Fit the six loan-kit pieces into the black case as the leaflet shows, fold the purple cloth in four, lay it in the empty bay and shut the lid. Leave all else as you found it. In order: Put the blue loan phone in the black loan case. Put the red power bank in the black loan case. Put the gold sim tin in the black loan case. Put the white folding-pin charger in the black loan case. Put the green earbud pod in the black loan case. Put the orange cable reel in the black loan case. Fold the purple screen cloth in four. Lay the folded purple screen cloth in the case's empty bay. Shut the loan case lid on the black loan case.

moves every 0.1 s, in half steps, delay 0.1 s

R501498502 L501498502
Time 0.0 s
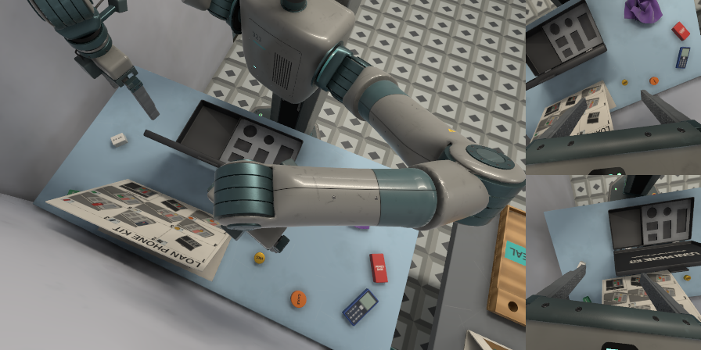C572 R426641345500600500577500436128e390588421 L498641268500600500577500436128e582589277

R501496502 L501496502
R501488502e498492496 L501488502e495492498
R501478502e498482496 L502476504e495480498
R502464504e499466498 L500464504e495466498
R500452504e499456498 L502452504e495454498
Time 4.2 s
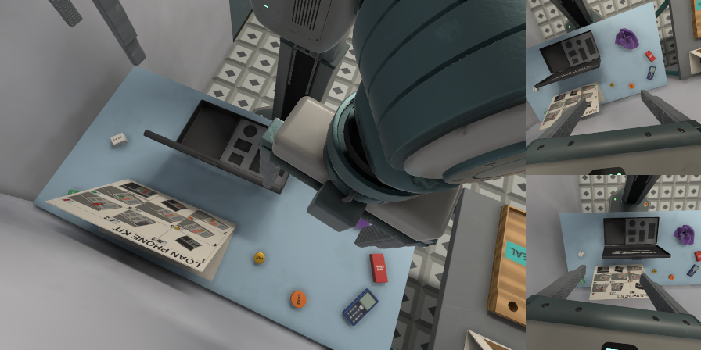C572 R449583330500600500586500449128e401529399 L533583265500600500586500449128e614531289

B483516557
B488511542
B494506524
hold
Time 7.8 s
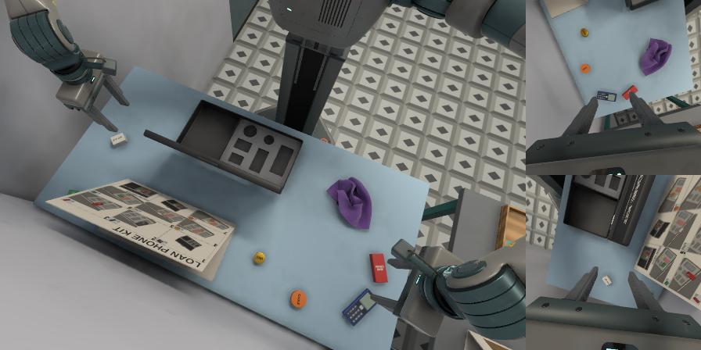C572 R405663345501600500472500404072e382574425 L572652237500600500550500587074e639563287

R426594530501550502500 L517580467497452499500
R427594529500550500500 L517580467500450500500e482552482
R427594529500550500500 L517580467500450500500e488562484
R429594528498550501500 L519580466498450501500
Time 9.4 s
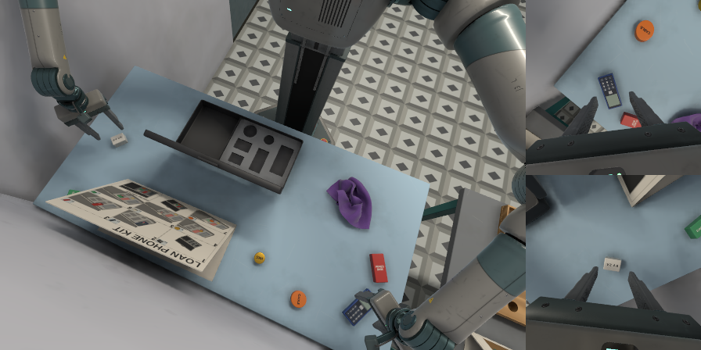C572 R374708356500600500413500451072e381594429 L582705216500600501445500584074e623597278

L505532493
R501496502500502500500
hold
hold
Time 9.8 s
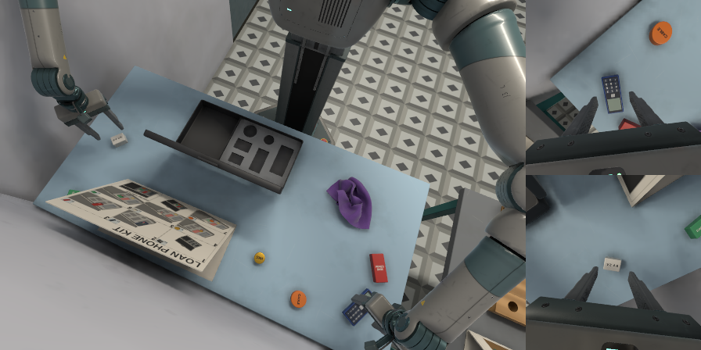C572 R374707356500600500413500451072e381594429 L582709215500600500439500579074e622600278

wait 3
R504496500 L504498503
L504496504
hold
hold
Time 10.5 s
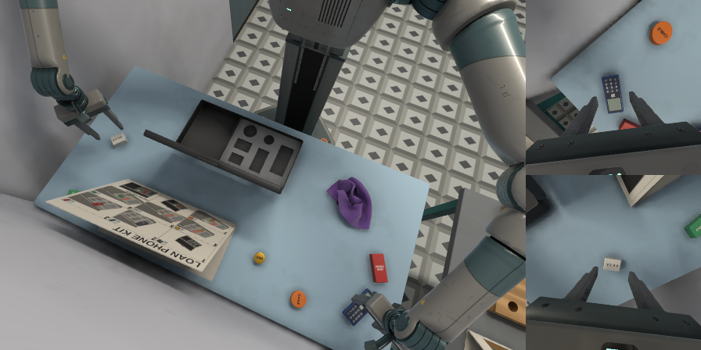C572 R374707356500600500413500451072e381594429 L582709215500600500439500579074e622600278

hold
hold
L504512503
L508528503
L512548505e479534499
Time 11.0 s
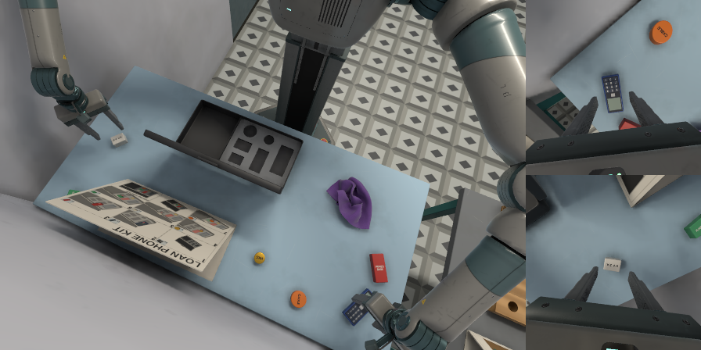C572 R374707356500600500413500451072e381594429 L583710215500600500439500579074e622601279

L512556505
L509554505
L506544504
L504528503
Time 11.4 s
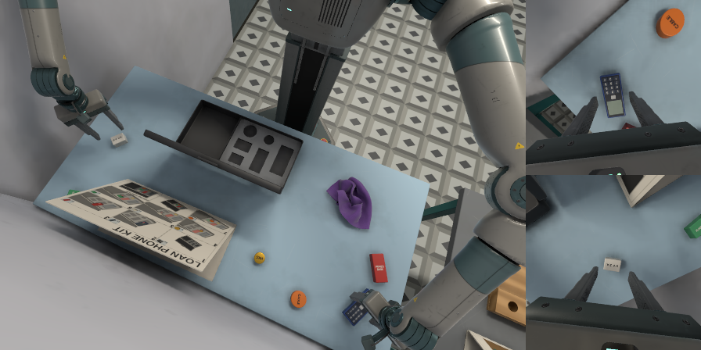C572 R374707356500600500413500451072e381594429 L584719215500600500439500579074e619606279

hold
hold
hold
hold
L501498502500498500460
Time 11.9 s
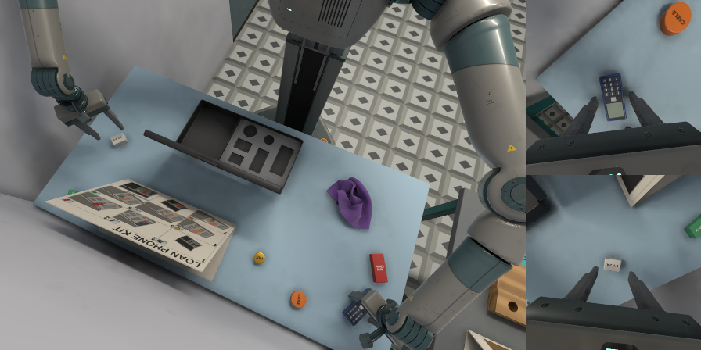C572 R374707356500600500413500451072e381594429 L584721215500600500439500579074e619608279

L501498502500498500460
L501498502500500500460
L502498504500500500490
L502498504500500500490
L504498503500500500490
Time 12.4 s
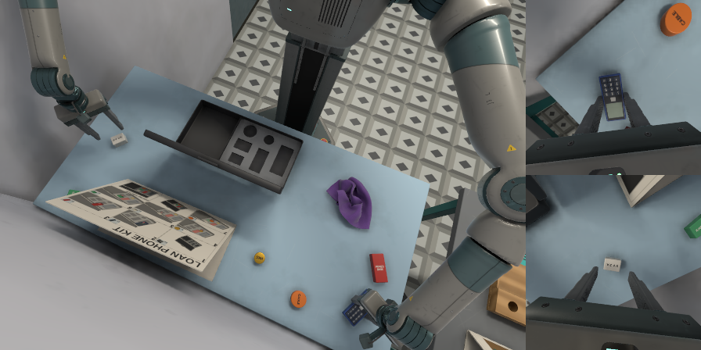C572 R374707356500600500413500451072e381594429 L584721215500600500438500579047e619607279

hold
hold
L501498502
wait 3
L501476502
L501452506500504500500
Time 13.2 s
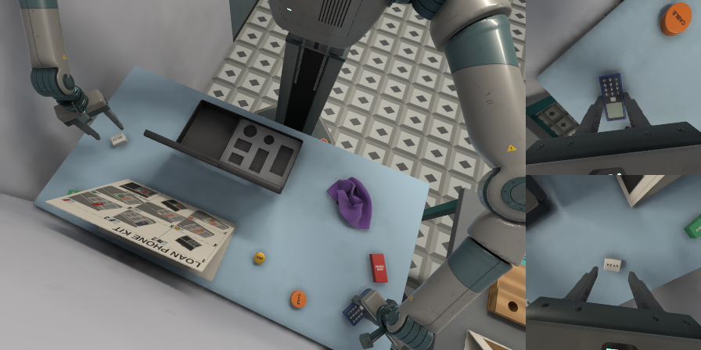C572 R374707356500600500413500451072e381594429 L584721215500600500438500579047e619607279

L494436523500518500500
L487434546500532500500
L480446568500544500500
L475456580500550500500
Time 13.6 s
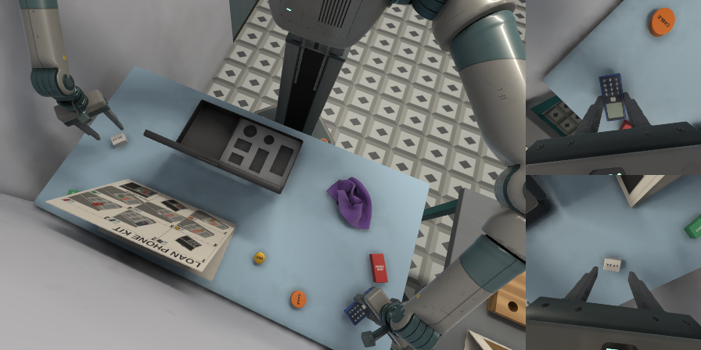C572 R374707356500600500413500451072e381594429 L583712219500600499447501585047e626598279

L471468586503552501500e541476511
L470472588503552501500e539484512
L468478589503550501500e529490508
L468480589502550499500e521482507
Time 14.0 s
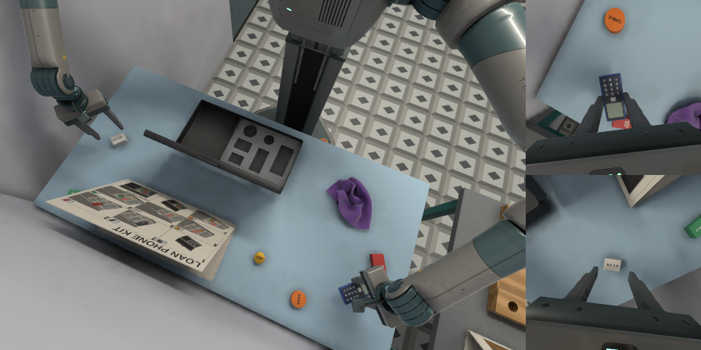C572 R374707356500600500413500451072e381594429 L578707233500600500473501596047e633593281

L466482588502550499500e511482504
L465484591502552499500e505484502
L464484589503552501500e503486501
L464488589503552501500e499486498
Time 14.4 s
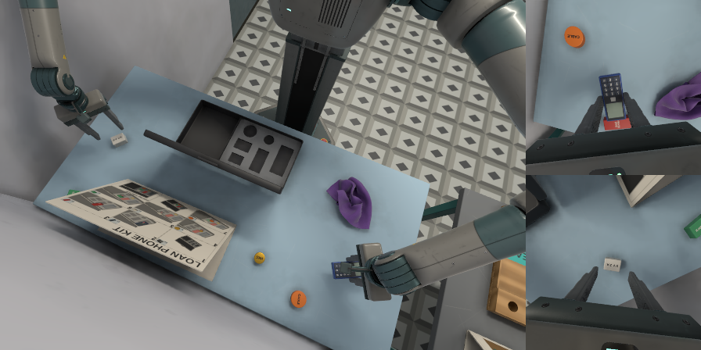C572 R374707356500600500413500451072e381594428 L573704247501600499502501600047e635590282

L466488588501550502500e499494498
Re501510497 L464490589500550500500e500512500
L464488589500550500500e500514500
Re500496491 L462490590502550499500
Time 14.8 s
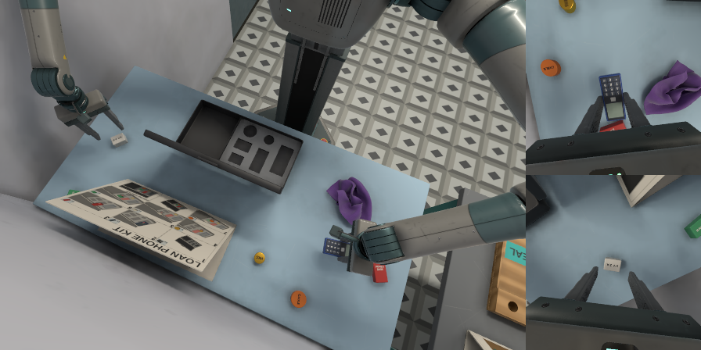C572 R374707356500600500413500451072e381594429 L567703261500600499530500595047e636590282

L463492588503550501500
L460492587503550501500
L460492587501552502500
L460494587500552500500
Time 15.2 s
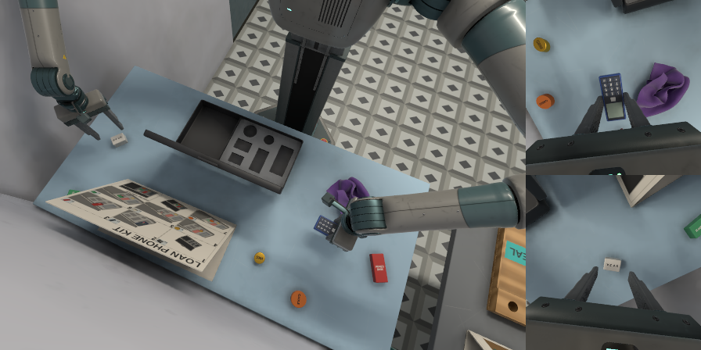C572 R374707356500600500413500451072e381594428 L560702275500600500555500583047e633591281

L460494587500552500500
L459494585500550500500e446500485
L459496585502550499500e438498484
L459496585502550499500
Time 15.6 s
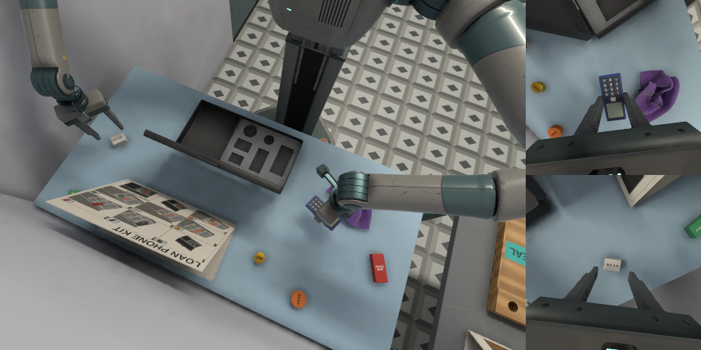C572 R374707356500600500413500451072e381594428 L554701288500600499577500564047e625591279

L458498586502552499500
L458498586501552502500
L457500584501550502500
L456500582501550502500e419504489
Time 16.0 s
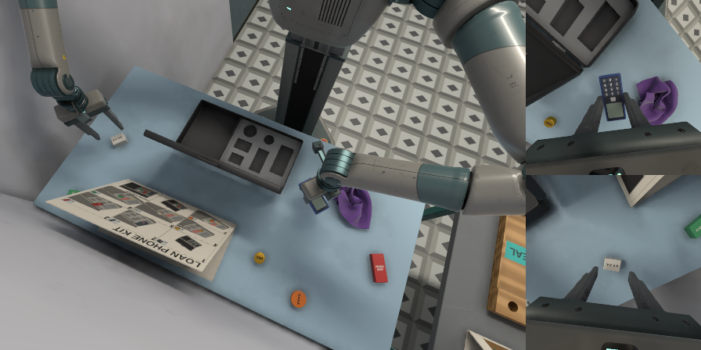C572 R374707356500600500413500451072e381593428 L546701302500600500592500540047e614592276

L456502582500550500500e411508491
L455502580502552499500e405506493
R503496501 L453504581500552500500e401512498
L453506581503550501500
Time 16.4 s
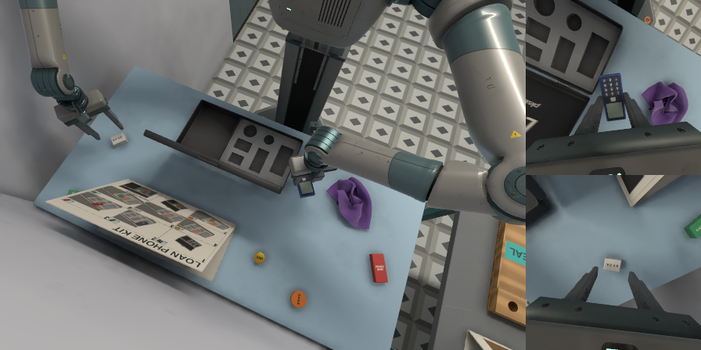C572 R374707356500600500413500451072e381593428 L539701314501600500599499512047e599593275

L452510579501550502500
L451512576501550502500
L451520573500550500500
L454526570500550500500
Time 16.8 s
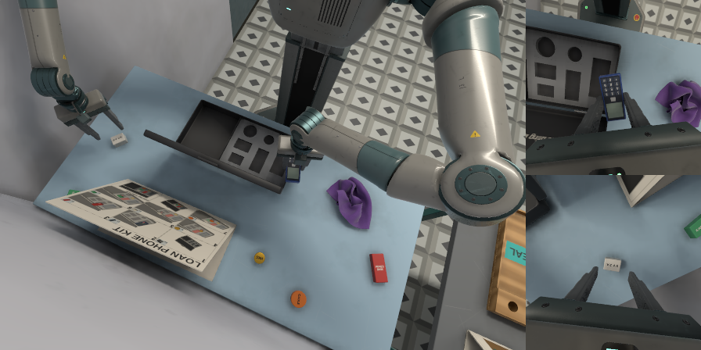C572 R374707356500600500413500451072e381593428 L531703327500600500599500484047e583596277

L464532554500542500500
L476532537501532502500
L490522521501520502500e469512509
L498512510
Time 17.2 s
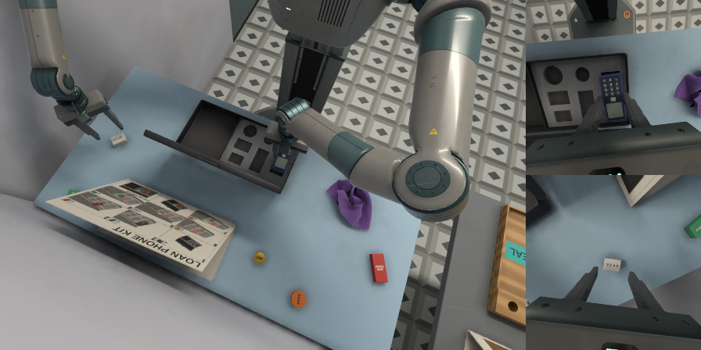C572 R374707356500600500413500451072e381593428 L525708335501600500593500462047e573601279

hold
hold
hold
L503512496500498500500
L504526494
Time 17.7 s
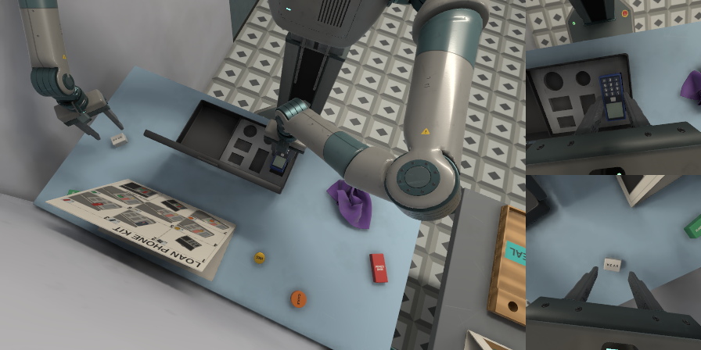C572 R374707356500600500413500451072e381594428 L524709336500600500591500459047e572601279

L504536494500496500500
L504534496
L504530498
L502524499
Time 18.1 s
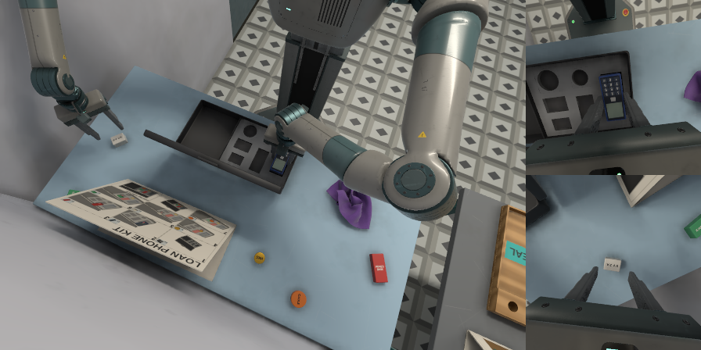C572 R374707356500600500413500451072e381594428 L525715335500600501592500461047e573605280

L503516501
L501508502498500501500
hold
L501502502
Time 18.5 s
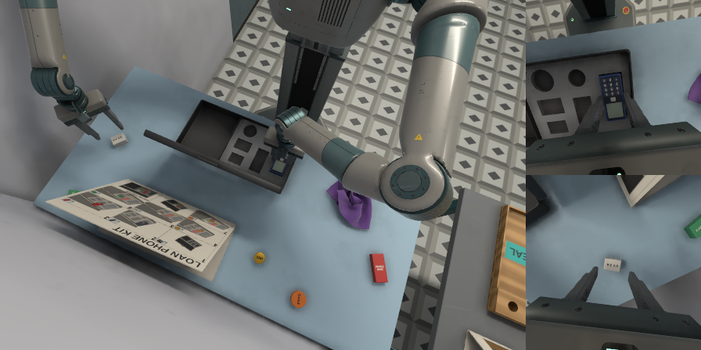C572 R374707356500600500413500451072e381594428 L525717335500600500592500461047e573607280

hold
hold
L501502502500500500510
L501502502500500500508
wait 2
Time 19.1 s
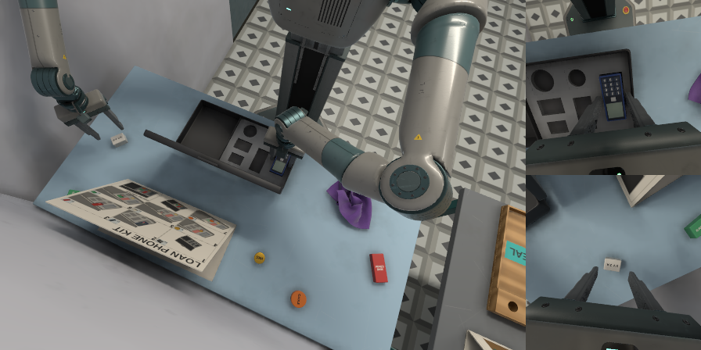C572 R374707356500600500413500451072e381594428 L525717335500600500592500461057e573607280

L503488501
L503464501
L511438490500498500500
L530420470500494500500
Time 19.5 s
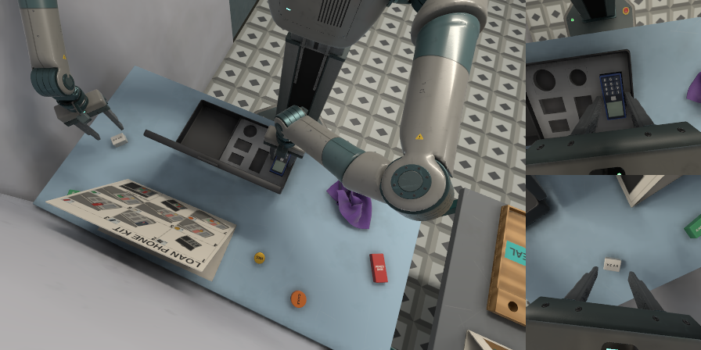C572 R374707356500600500413500451072e381594428 L525713335500600500592500461055e573604279

L553426440500490500500e582418477
L575442416500486500500e627438477
L590464397500486500500e659462484
L597480389500484500500e669480494
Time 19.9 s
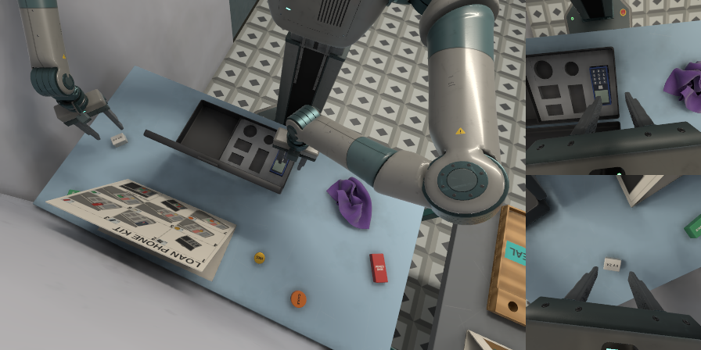C572 R374707356500600500413500451072e381593428 L534703323500600500594500467055e591593276

L600488386500484500500e675496507
L601492388499484498500e666496516
L600494386499484498500e652490523
L600496386499484498500e640496531
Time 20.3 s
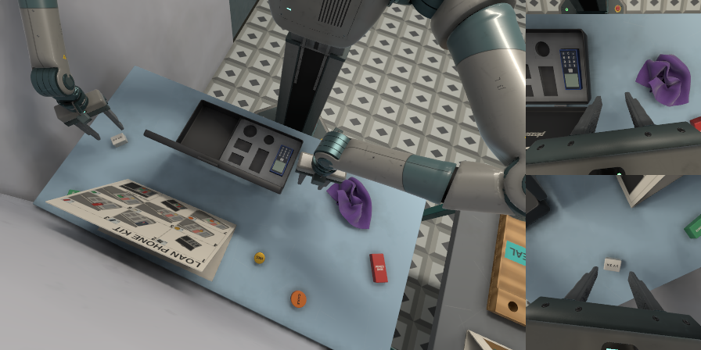C572 R374707356500600500413500451072e381593428 L550701304500600500597500475055e618592277

L599498384500484500500e632500537
L600498386500484500500e618502540
L600500386498484501500
L600500386497484499500
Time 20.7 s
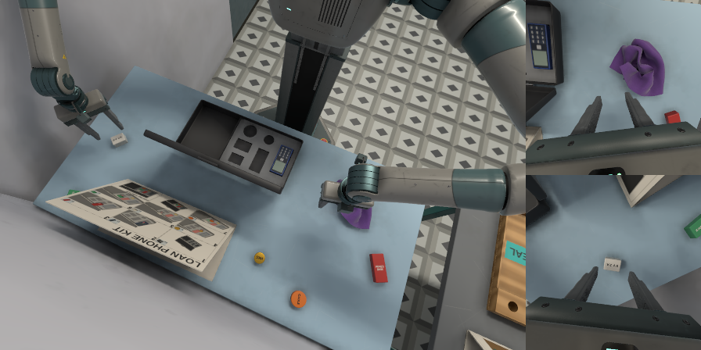C572 R374707356500600500413500451072e381593428 L565701286500600501599500484055e639591283

L600500386497484499500
L600502386499484498500
L598504387500484500500e546496524
L598506387498484501500e534498519
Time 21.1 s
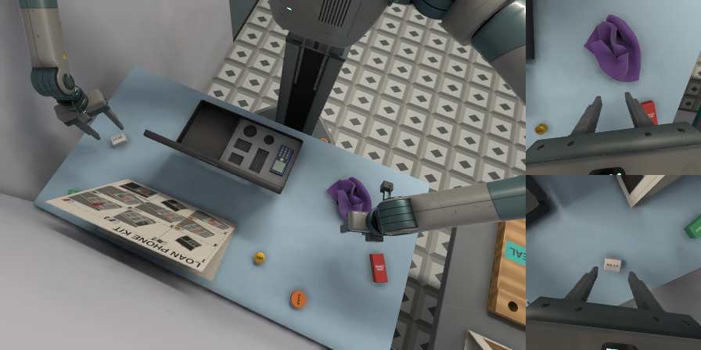C572 R374707356500600500413500451072e381593428 L581702267500600501600500493055e650591289

L598508387498484501500
L599512389497484499500
L589518400497486499500
L570526421497488499500
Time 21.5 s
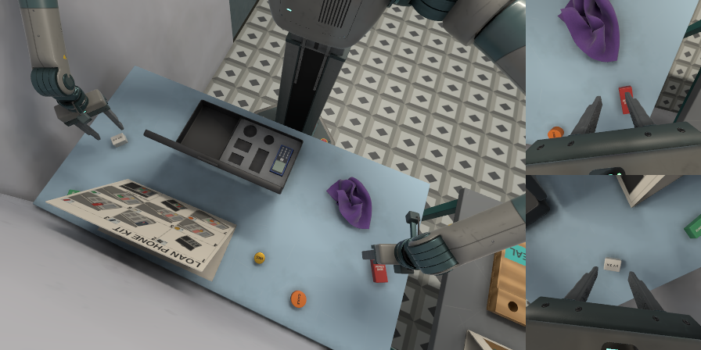C572 R374707356500600500413500451072e381594429 L596704249500600501600500502055e655591291

L546526448
L524518472
hold
hold
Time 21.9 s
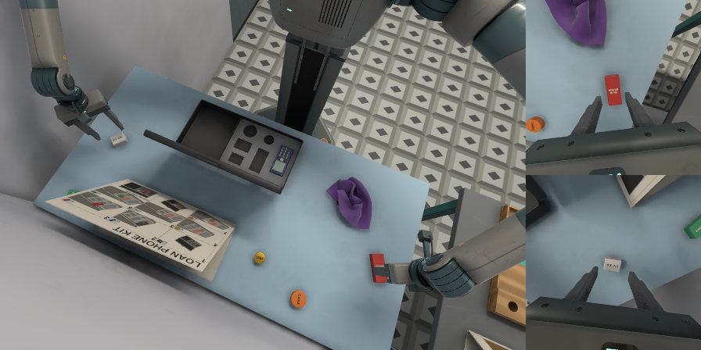C572 R374707356500600500413500451072e381594429 L602708242500600500600500505055e654594291

hold
hold
L500514504500500500511
L500532509500502500500
L499550512500504500500
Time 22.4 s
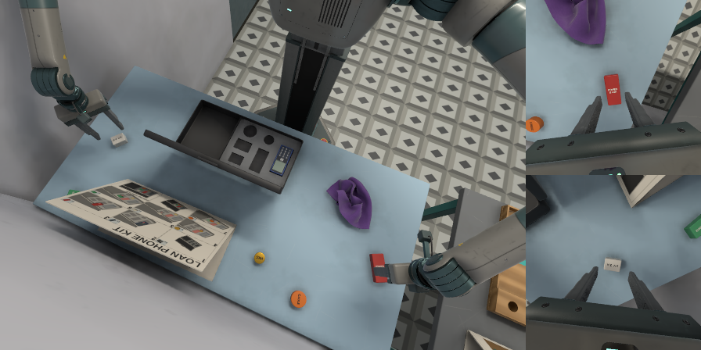C572 R374707356500600500413500451072e381594429 L602709242500600500600500505066e654595291

L501560511
L500556509e473528486
L500548504500502500500
L501530502
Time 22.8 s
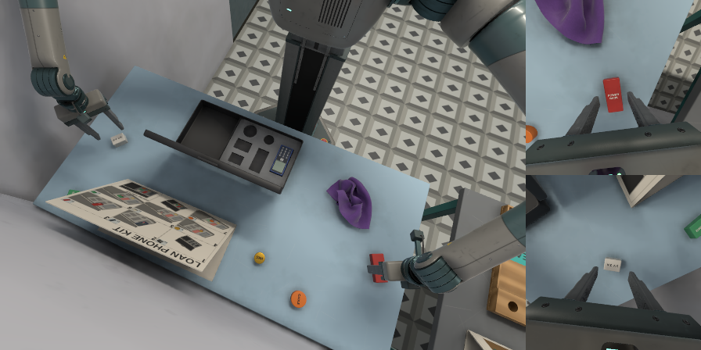C572 R374707356500600500413500451072e381594428 L602718243500600500600500503066e651599290

hold
hold
L501498502
hold
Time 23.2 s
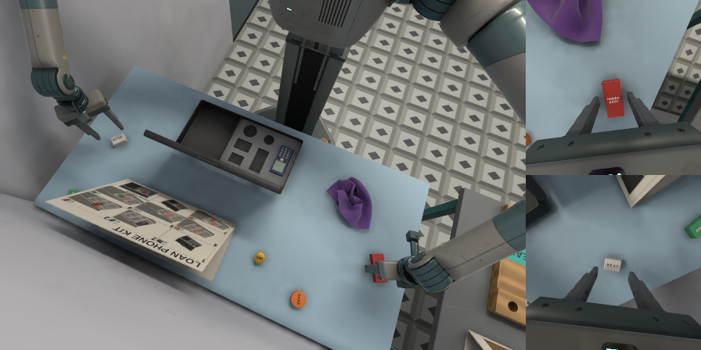C572 R374707356500600500413500451072e381594428 L602721243500600500600500502066e650600289

hold
L501498502500500500460
L501498502500500500460
L501498502500500500460
L501498502500500500490
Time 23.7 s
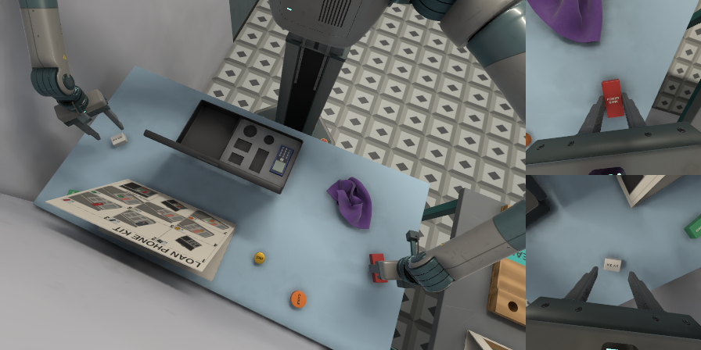C572 R374707356500600500413500451072e381594428 L602721243500600500600500502039e650600289

L501498502500500500490
L501498502500500500490
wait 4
L501474502
L498450505
L486424525500504500500
L468412552500508500500
